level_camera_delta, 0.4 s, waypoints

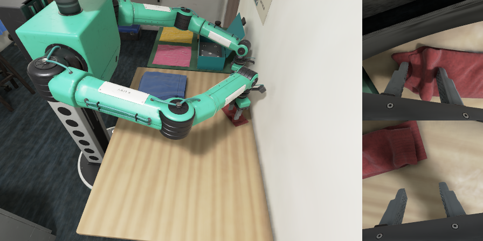R 269 699 627, 0 100 1, 28 1 -96, 52. L 353 785 973, 0 100 -7, -54 -6 -84, 45. Base. Camera 804, 2 77 63, 100 -3 0

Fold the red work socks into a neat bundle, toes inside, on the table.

R398455385500521501500 L499500500500500500500
